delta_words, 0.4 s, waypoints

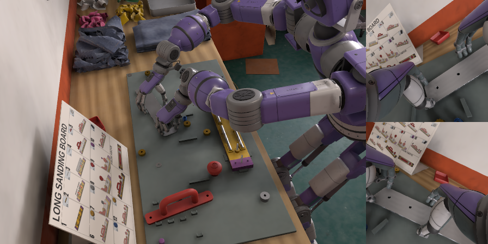R -170 888 1005, 10 97 -22, -90 0 -43, 68, tips 15 6 124, 21 88 125, 4 88 125, -12 89 121. L -110 888 878, 0 100 0, 90 0 44, 25, tips 15 -19 124, 15 -73 125, 6 -45 65, -10 -42 58. Base. Camera 915, -5 70 72, 100 7 0

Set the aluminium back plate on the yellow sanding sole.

R right 0 close 1t500500500i500500500m500500500r500500500 L up 8 away 1 tipaway 0 close 15t500492498i501510498m500500498r500499498
